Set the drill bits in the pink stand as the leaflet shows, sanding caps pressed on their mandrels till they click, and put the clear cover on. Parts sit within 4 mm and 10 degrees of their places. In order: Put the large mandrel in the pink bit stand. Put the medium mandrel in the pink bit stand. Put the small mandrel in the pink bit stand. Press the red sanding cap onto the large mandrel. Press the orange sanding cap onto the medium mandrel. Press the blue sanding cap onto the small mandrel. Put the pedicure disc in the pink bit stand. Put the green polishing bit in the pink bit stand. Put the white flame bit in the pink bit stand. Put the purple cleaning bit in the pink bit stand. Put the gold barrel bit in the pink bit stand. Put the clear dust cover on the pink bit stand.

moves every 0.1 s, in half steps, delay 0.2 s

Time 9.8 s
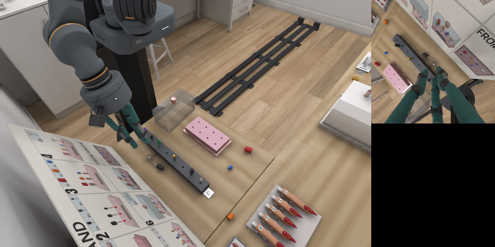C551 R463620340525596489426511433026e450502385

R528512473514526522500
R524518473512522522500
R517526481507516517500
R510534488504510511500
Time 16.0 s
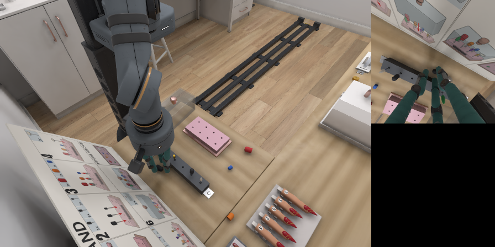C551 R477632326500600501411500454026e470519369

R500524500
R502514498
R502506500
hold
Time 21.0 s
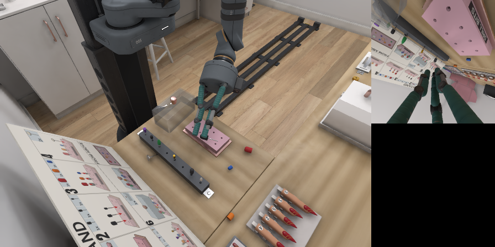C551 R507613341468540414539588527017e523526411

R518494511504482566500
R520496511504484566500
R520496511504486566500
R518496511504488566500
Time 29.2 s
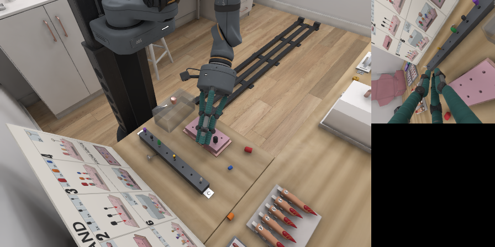C551 R508619341475562425427538556013e515516406

R510512521502502500500
R503512508
hold
hold
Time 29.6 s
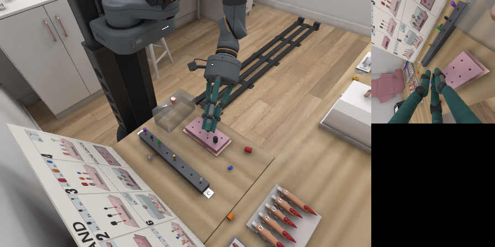C551 R512620351474562426429539558013e520517413

hold
hold
R498502498
R498506500498500498500
R498508500497500496500
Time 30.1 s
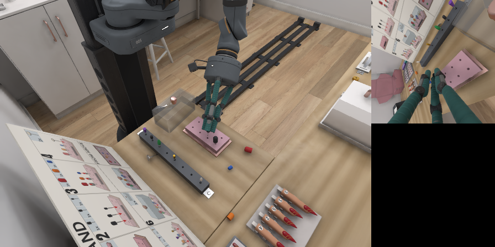C551 R512621351474562426429539558013e521517413

R500510500
R500510500
R500510500
R500510500
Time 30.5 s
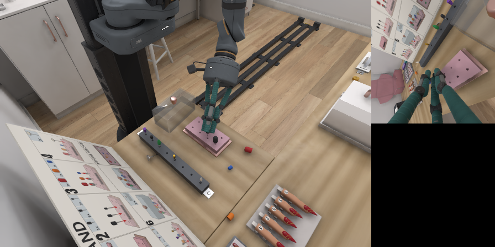C551 R511622351475562426429541558013e522519412

R500510500
R500510500
R500510500
R500506500
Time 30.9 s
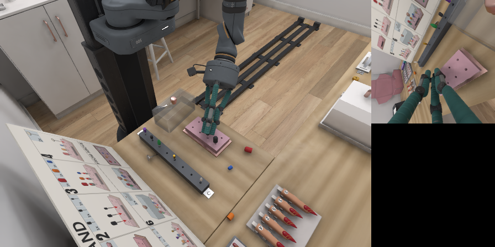C551 R511625351475562426429541558013e523521411

hold
hold
R500500500500502500510
R500502500500502500509
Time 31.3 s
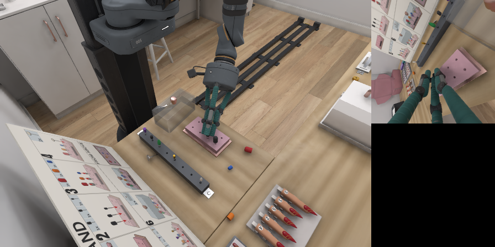C551 R511626351475562426429541558013e523522411

hold
hold
hold
hold
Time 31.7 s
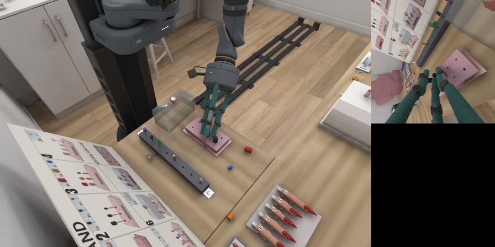C551 R511626351474562426430541558022e524522411

R504484513
R504466524
R481452520502504500500
R451448509504508501500
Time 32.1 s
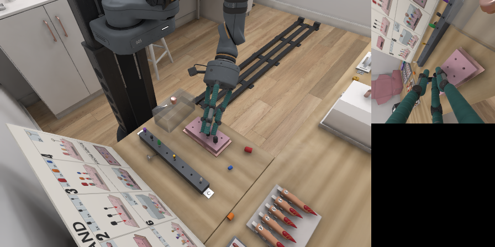C551 R512624352474562426430541558022e523521412

R419462500506514501500
R400482500508518501500
R394492501509520503500e442476482
R394496501509520503500e439484489
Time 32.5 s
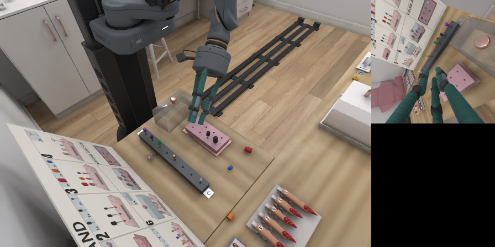C551 R499615354469565430434539565022e514510415

R399502504507520503500e447496489
R409514502506516501500e454508480
R444532496504510501500e476524478
R476542492e496538478
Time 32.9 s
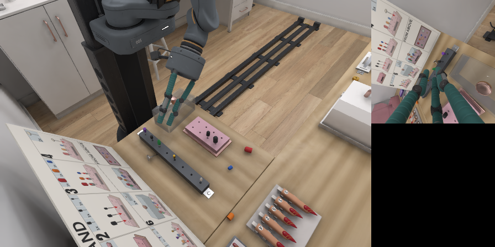C551 R477615354459568439444534576022e501507411

R493532493
R497516492
hold
R500502498
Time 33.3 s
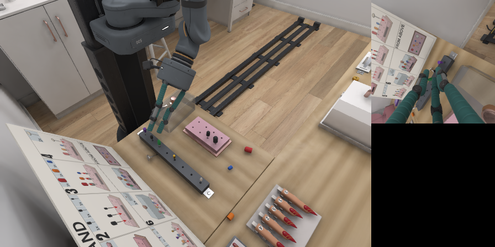C551 R471622353457569442446532578022e498513406

hold
R500500500
R498500498500500500496
R495508495
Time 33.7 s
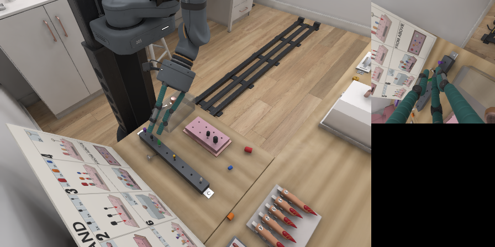C551 R471622352457569442446532578022e498513405

R492516491502500498500
R492518487
R492514487
R494510491
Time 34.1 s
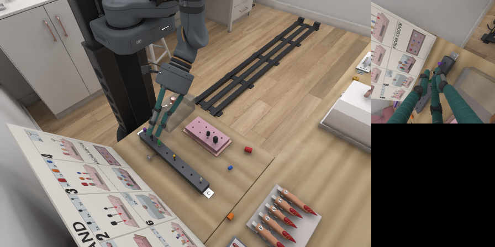C551 R470624351457569442446532578018e498515404

R497506494
R498502498
hold
hold
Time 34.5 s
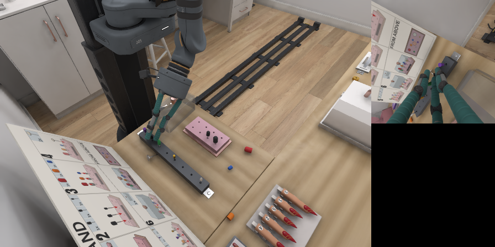C551 R469626349457569442446532578018e497517401

hold
R500500500500500500482
hold
hold
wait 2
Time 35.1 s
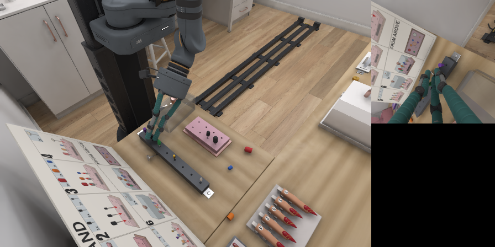C551 R468626349457570442446532578012e496517401

hold
hold
hold
R500490500
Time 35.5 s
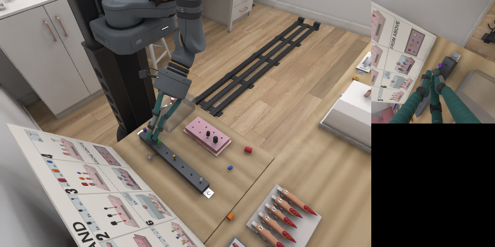C551 R468626349457570442446532578010e496517401

R502470500
R521458502500498500500
R552460509498492498500
R580474514496486499500
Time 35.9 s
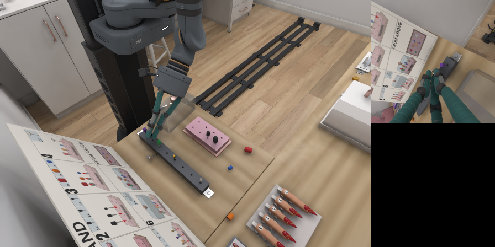C551 R469623349458570442446532578009e496514403

R597492517496482499500
R603502518496482499500
R602504516496482499500
R590508514498482498500
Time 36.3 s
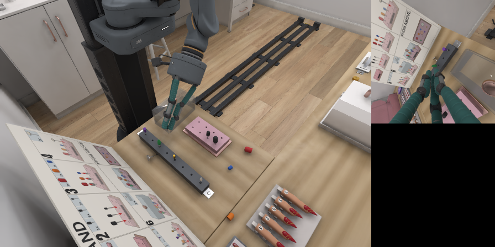C551 R484618352464569437440535572008e503510412

R569512512498486498500
R542514509498492498500
R521512502
R506510501
